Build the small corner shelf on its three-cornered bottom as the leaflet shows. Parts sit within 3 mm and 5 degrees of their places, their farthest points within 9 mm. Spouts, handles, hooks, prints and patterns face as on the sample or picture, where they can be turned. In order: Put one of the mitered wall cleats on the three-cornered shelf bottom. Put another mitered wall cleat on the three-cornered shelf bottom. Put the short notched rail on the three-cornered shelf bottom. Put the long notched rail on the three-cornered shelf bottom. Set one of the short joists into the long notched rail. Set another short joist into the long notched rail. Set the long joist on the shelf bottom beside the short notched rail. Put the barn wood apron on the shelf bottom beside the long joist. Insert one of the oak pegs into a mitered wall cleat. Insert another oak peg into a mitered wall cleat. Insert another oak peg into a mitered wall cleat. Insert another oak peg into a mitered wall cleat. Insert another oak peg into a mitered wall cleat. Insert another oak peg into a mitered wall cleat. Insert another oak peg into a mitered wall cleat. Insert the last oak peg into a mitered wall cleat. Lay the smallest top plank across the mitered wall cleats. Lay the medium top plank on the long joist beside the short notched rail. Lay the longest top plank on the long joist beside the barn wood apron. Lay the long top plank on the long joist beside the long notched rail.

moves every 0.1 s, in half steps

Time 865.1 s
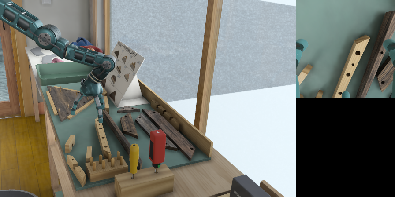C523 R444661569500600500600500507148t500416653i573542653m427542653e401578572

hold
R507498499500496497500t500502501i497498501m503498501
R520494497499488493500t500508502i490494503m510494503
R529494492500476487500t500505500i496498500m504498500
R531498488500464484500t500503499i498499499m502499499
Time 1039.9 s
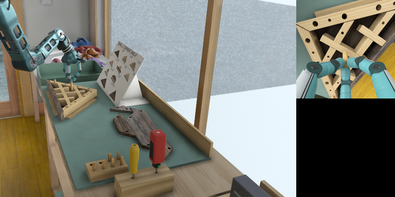C523 R402652655498600496412496452006t500489652i511506652m491505651e369608585

R443488627506440501500i480486486
R444490619506444498500i480486486
R447498603506452498500i480486486
R459510574507466499500i480486486
R475520545506480501500i480486486
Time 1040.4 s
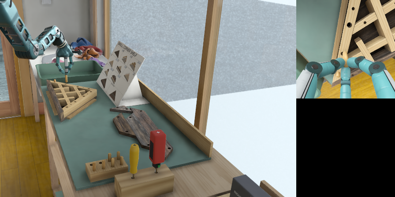C523 R388652679501600499439499421006t500489652i511506652m491505651e367599601

R491516520i480486486
R498506507503498500500t501514492i483487488m515492490
Rt501512494i486489491m512493493
Rt501512494i486489491
Rt501512494i486489491
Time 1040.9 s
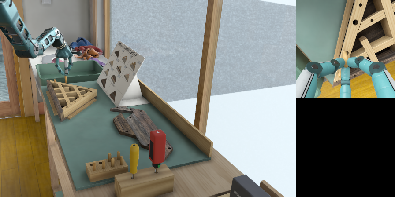C523 R388653681501600500441500419006t500489652i511506652m491505652e367599602

R498500501497500500500i486489490m513493492
R496502501494500499500i486489490m513493492
R494504499494500499500i486489490m513493492
R494508499494500499500i486489490m513493492
R497510500i486489490m513493492
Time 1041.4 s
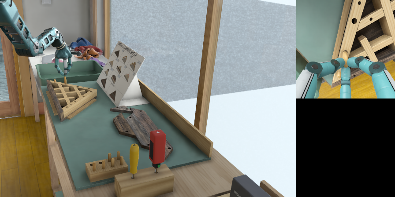C523 R387655681501600496441497420006t500489652i511506652m491505652e366597604

R500512500i486489490m513493492
R502510499i486489490m513493492
Ri486489490m513493492
Rt501513493i485488490m514493492
Rt501514492i483487488m516491490
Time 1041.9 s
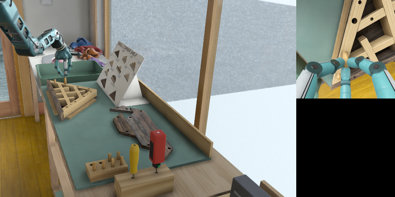C523 R387656681501600496441497420006t500489652i511506652m491505652e366597604

R500504500t501519489i478484483m521489485
R500512500501500502500t501522486i474482479m525486481
R499522498504500502500t501522486i474482478m525486481
R500532497t501522486i474482478m525486481
R500538497t501522486i474482478m525486481
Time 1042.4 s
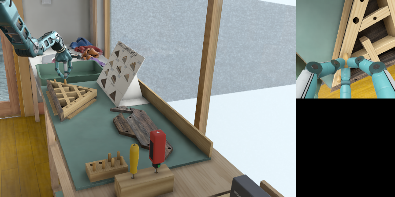C523 R387659681501600498441499419005t500490652i510506651m491505651e366598603

R502540499t501522486i474482479m525486481
R500540500t501522486i474482479m525486481
R499538498t501522486i474482479m525486481
R498534497t501522486i474482479m525486481
R499524496t501522486i474482479m525486481
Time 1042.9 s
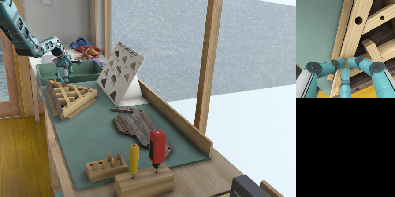C523 R387666681501600498441499419005t500490652i511506651m491505651e367597604

Rt501522486i474482479m525486481
Rt501522487i474482479m525486482
Rt501522487i474482479m525487482
R499512498t501522487i474482479m525487482
R499506498t501522487i474482479m525487482
R502500499500500500500t501517490i480485485m520490487
